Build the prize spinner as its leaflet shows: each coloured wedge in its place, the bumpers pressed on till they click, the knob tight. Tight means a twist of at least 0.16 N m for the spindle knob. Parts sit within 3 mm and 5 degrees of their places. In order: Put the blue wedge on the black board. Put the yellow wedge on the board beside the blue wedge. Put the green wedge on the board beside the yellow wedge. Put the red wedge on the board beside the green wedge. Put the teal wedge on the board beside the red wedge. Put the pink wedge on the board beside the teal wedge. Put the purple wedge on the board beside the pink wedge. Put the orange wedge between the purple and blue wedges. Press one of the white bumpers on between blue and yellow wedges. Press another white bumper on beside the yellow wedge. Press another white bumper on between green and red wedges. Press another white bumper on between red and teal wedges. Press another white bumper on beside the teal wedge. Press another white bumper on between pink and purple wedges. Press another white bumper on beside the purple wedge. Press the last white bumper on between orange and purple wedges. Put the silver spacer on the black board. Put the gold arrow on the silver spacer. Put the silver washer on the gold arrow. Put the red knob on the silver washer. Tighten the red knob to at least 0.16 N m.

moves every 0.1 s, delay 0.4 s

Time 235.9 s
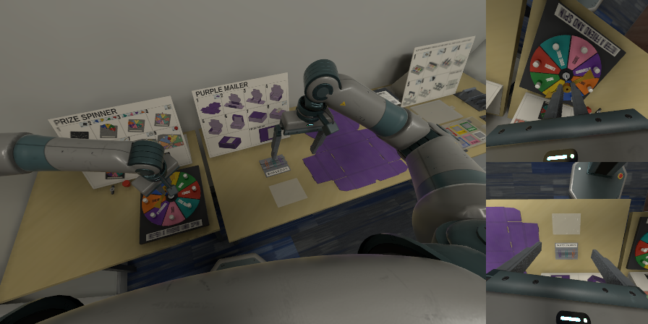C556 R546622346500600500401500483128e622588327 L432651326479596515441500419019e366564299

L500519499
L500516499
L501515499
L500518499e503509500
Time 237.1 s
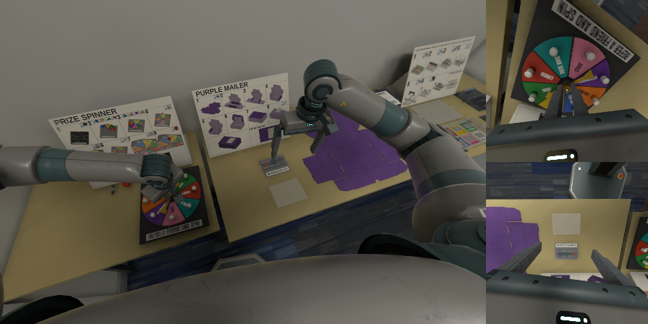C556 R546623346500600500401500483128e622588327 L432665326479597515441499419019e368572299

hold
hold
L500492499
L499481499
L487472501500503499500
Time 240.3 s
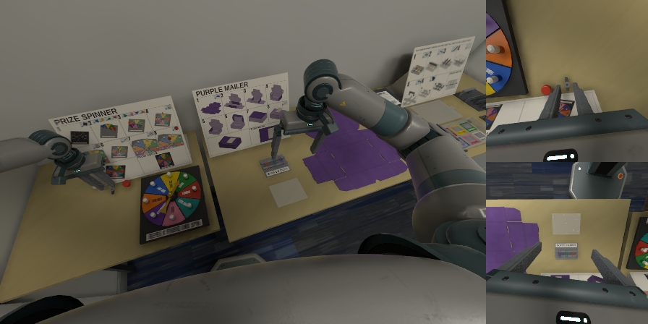C556 R546622346500600500401500483128e622588327 L366665335500600500406500467030e344555265

L500517499
L500522499
L500520500
L501512500
L501505499500500500470
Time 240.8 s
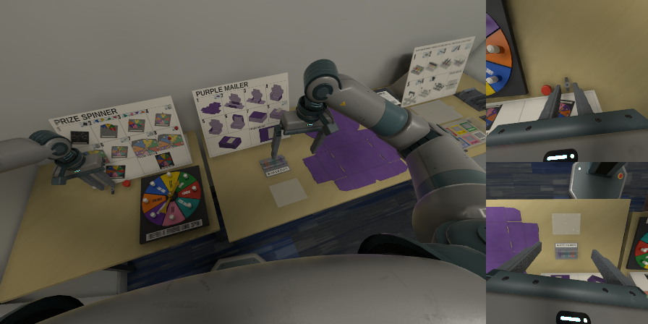C556 R546622346500600500401500483128e622588327 L366666335500600500405500468030e344555265

hold
hold
hold
L501497499
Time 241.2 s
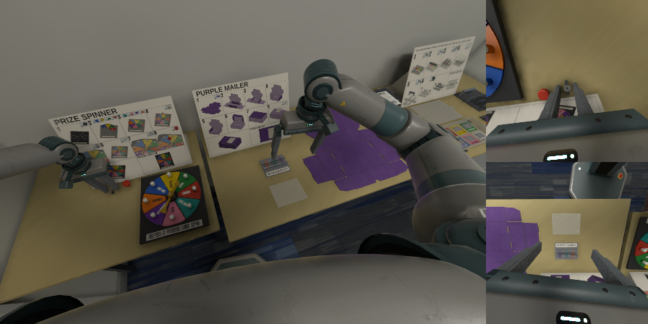C556 R546622346500600500401500483128e622588327 L366672335500600500405500468030e345558267

L501486499
L502472499
L506463499
L511462498
L511473498
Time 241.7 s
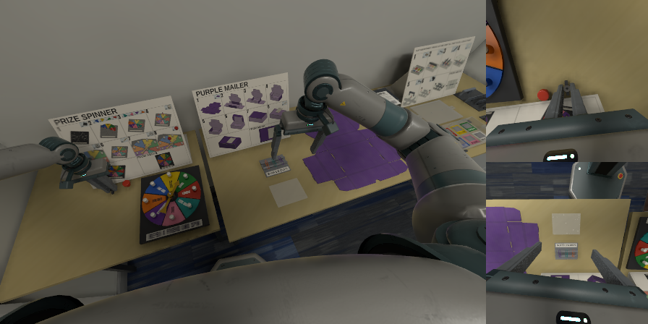C556 R546622346500600500401500483128e622588327 L366672335500600500405500468017e345558267

Le500492502
L503495499500500500500
hold
hold
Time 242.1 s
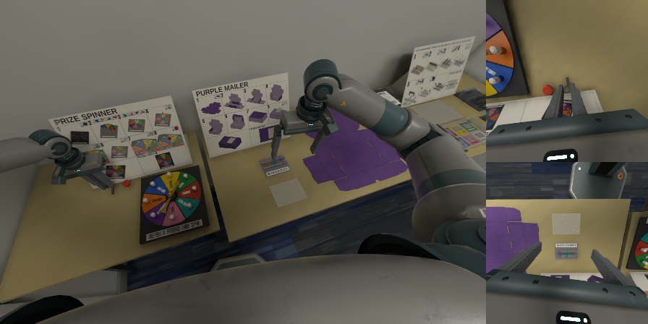C556 R546622346500600500401500483128e622588327 L368663335500600500405500468017e343554264

hold
L512493497
L525487496500501500500
L545481494
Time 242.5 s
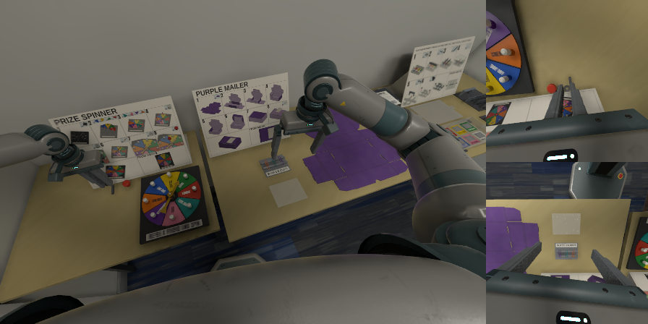C556 R546622346500600500401500483128e622588327 L369659335500600500405500468017e343552264

L560479492500502500500
L573482491500503500500e510497526
L578488490e515500535
L581494489499503500500e519503542
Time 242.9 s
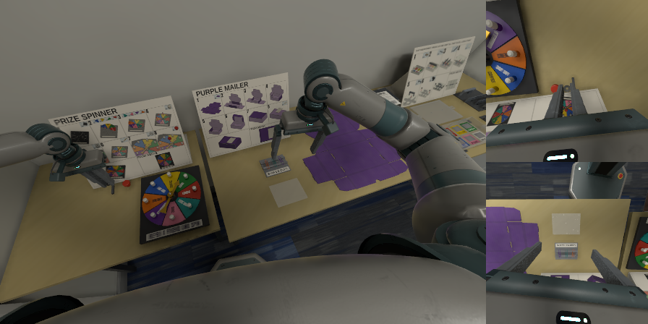C556 R546622346500600500401500483128e622588327 L373657334500600500405500468017e343552264

L582498488499503500500e524508547
L580500489e528508550
L577501490500502499500
L565501491
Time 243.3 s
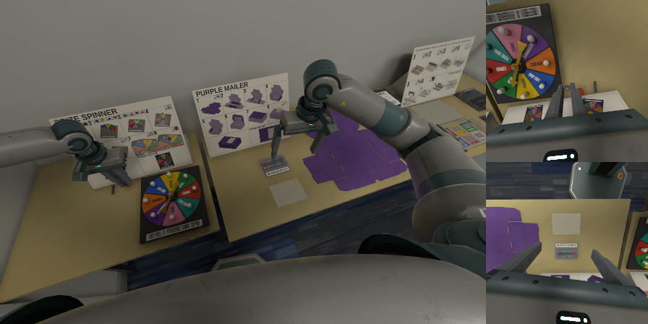C556 R546622346500600500401500483128e622588327 L396652332499600501404500471017e345551270

L551502492500501499500
L530501494
hold
hold
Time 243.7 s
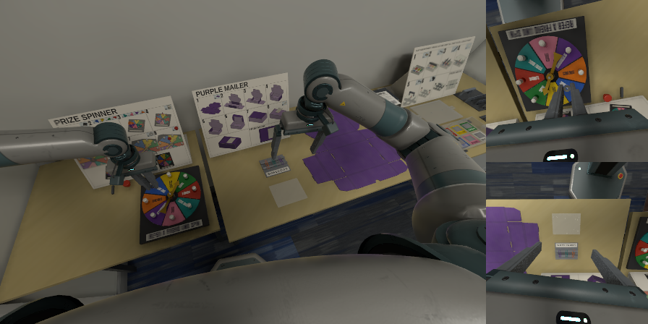C556 R546623346500600500401500483128e622588327 L422653329499600500404499473017e354553286

L501499499
hold
hold
L501507498
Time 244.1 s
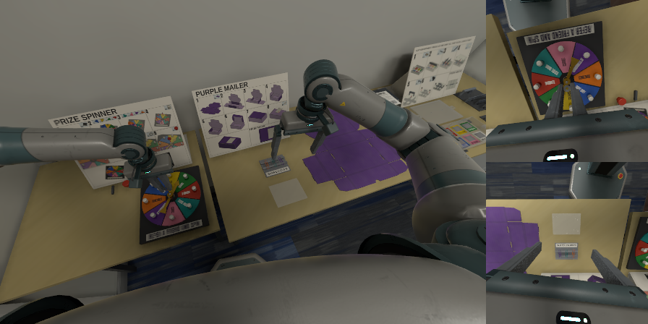C556 R546623346500600500401500483128e622588327 L432653327500600500403500474017e359556294

L500513497
L500517496
L500516496501500500500
L500514497
L500512497
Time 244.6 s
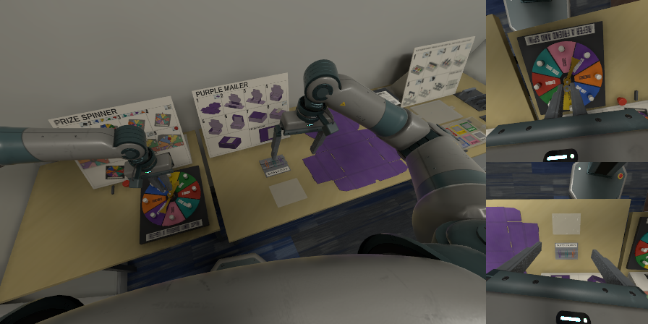C556 R546623346500600500401500483128e622588327 L432653327500600500403500474017e360556294

L500511498
L500511499
hold
hold
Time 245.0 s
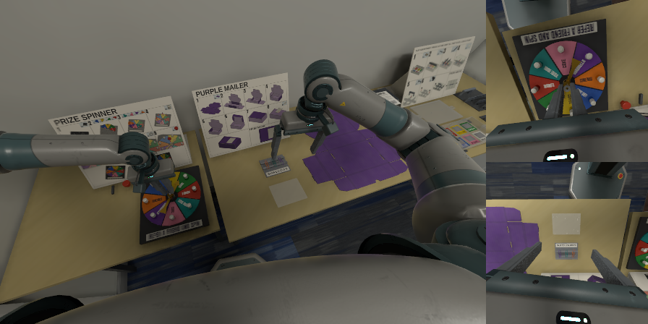C556 R546623346500600500401500483128e622588327 L432659327500600500403500474017e360560294

L501501499
hold
hold
hold
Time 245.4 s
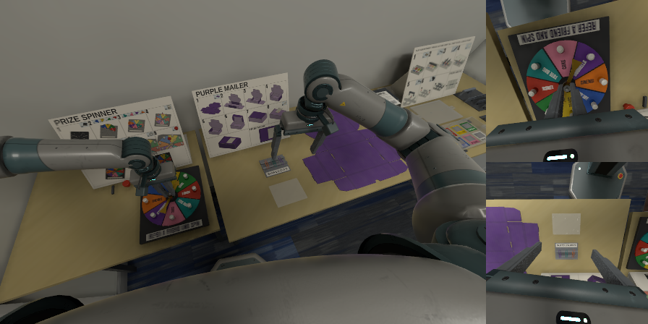C556 R546623346500600500401500483128e622588327 L432663326500600500403500474017e361562294

L500499499500500500515
L500499499500500500513
hold
hold
L499493500e500493502
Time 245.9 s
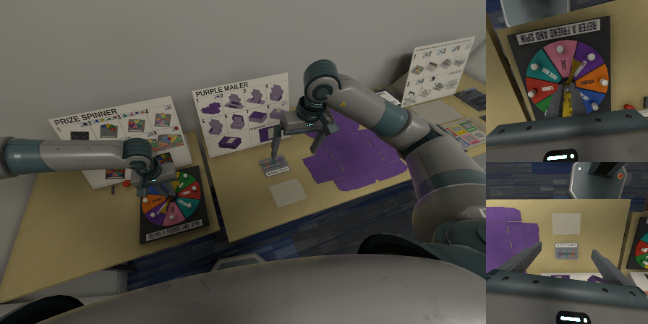C556 R546623346500600500401500483128e622588327 L432663326500600500403500474022e361563294

L497482500
L485475504502500500500
L465476509504499501500
L444483515507498502516
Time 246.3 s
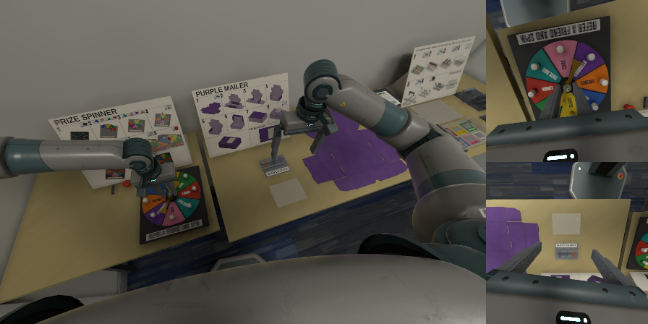C556 R546623346500600500401500483128e622588327 L432663326500600500403500474030e361563294

L431490519509497503500e470485456
L425496521511496503500e471489452
L424501521512496504500e475492454
L426507521512496504500
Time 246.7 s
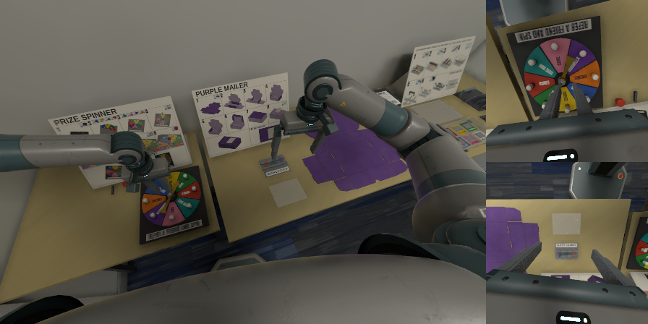C556 R546623346500600500401500483128e622588327 L425656328499600503404500474030e357558291

L429515519511496504500
L439520516508497503500
L453522512506497503500
L470518508
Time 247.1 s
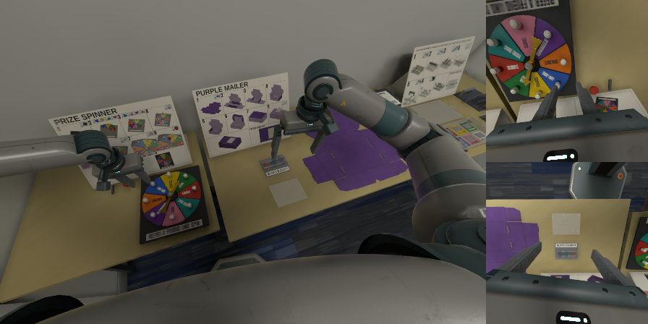C556 R546622346500600500401500483128e622588327 L402655335496599515405500470046e348554276

L485511504
hold
hold
hold
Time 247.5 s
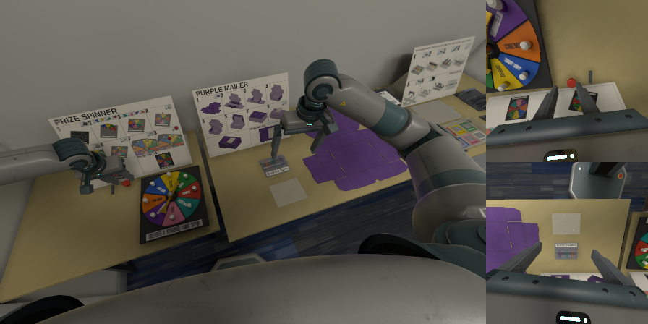C556 R546622346500600500401500483128e622588327 L383662341492597523406500466046e344555265

L501507499501500500500
L500516499
L500520499e504508508
L500519499
